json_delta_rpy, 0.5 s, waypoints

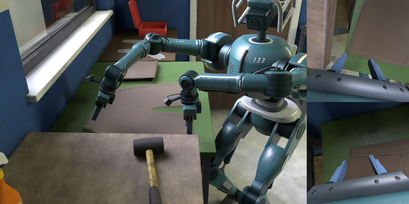R 662 -361 876, 34 -32 -89, -66 -75 1, 66. L 454 -1 875, -1 -1 -100, -66 -75 1, 64. Base. Camera 1215 754 1565, -54 -70 -47, -77 63 -4

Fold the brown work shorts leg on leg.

{"right": {"position": {"x": 25.1, "y": -15.4, "z": -12.3}, "rotation": {"roll": -0.7, "pitch": -2.3, "yaw": -3.1}}, "left": {"position": {"x": 3.4, "y": -5.1, "z": -21.1}, "rotation": {"roll": -0.2, "pitch": -0.2, "yaw": -2.4}, "grip": 0.55}, "base": {"forward": -0.1, "left": -0.1, "turn_left": 0.0}}
